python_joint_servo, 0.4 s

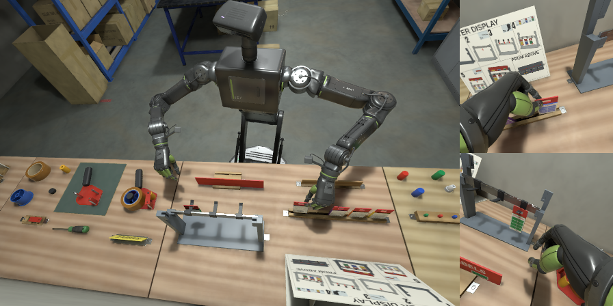R joints 27 57 -19 117 -120 58 -149, 505 -234 171, 20 36 -91, 95 17 27, 10, tips 15 29 124, 15 64 126, 6 43 74, -10 40 66, -22 39 60. L joints 55 79 -60 113 64 -49 64, 494 328 144, 12 -39 -91, -96 -28 0, 0, tips 15 -39 124, 17 -52 125, 6 -44 66, -10 -40 58, -21 -40 52. Torso joints 453. Base. Camera 854 229 1011, -50 -26 -83, -28 95 -13
right.servo_j([0.474, 0.992, -0.338, 2.048, -2.100, 1.009, -2.601])
right.gripper.move(0.010)
right.move_thumb(0.015, 0.029, 0.124)
right.move_index(0.015, 0.064, 0.126)
right.move_middle(0.006, 0.043, 0.074)
right.move_ring(-0.010, 0.040, 0.066)
right.move_little(-0.022, 0.039, 0.060)
left.servo_j([0.956, 1.386, -1.039, 1.981, 1.116, -0.847, 1.117])
left.gripper.move(0.000)
left.move_thumb(0.015, -0.039, 0.124)
left.move_index(0.017, -0.052, 0.125)
left.move_middle(0.006, -0.044, 0.066)
left.move_ring(-0.010, -0.040, 0.058)
left.move_little(-0.021, -0.040, 0.052)
torso.move(0.453)
base.move(0.000, 0.000, 0.000)

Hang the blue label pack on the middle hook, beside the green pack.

right.servo_j([0.474, 0.993, -0.337, 2.049, -2.100, 1.009, -2.600])
right.gripper.move(0.009)
right.move_thumb(0.015, 0.030, 0.125)
right.move_middle(0.006, 0.044, 0.075)
right.move_little(-0.021, 0.039, 0.060)
left.servo_j([0.954, 1.406, -1.035, 2.008, 1.118, -0.848, 1.130])
left.move_thumb(0.016, -0.049, 0.121)
left.move_index(0.018, -0.042, 0.122)
left.move_middle(0.006, -0.045, 0.063)
left.move_ring(-0.010, -0.041, 0.057)
